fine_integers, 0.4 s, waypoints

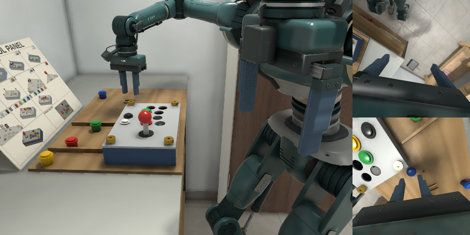R 414 -338 101, 0 0 -100, 75 -66 0, 34. L 335 289 256, 0 0 -100, 0 100 0, 110. Base. Camera 546 537 401, -29 -86 -42, -95 32 -1
41386,-33847,10072,-28574,-12998,-2,3351,33483,28941,25575,2,-31415,7,11000,0,0,0

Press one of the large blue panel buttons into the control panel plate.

41407,-33881,9456,-28612,-12985,4,3351,33486,28946,25569,-1,-31416,4,11000,2,0,0
